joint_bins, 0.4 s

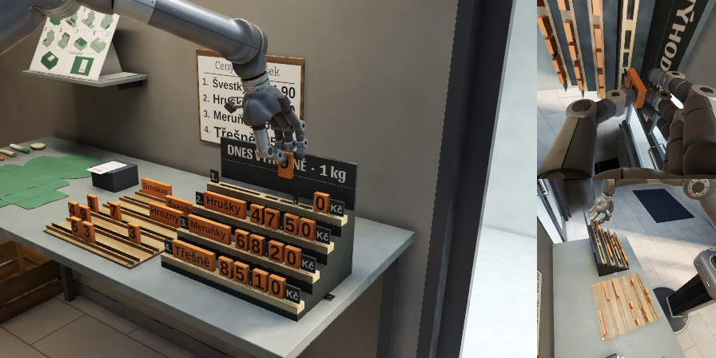R joints 20 50 -23 64 13 61 -80, 731 -398 1142, 31 -9 -95, 92 28 28, 7, tips 0 2 169, 30 39 178, 0 32 179, -30 37 178. Torso joints 902. Camera -56 -1275 1517, 61 71 -34, 76 -65 0

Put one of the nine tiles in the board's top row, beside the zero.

145 160 132 78 124 147 124 0 128 128 128 128 128 128 128 128 128 128 128 128 128
